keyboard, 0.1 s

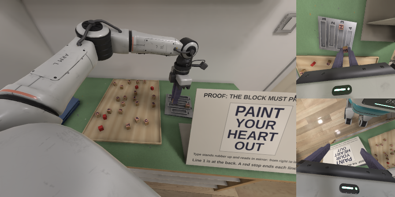R 273 88 62, 0 100 0, -83 0 56, 128. L 140 373 393, 0 100 -1, 11 -1 -99, 19. Base. Head 34 43. Camera 465, 0 68 74, 100 0 0

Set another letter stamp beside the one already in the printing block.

L> d17 w5 e5 x19
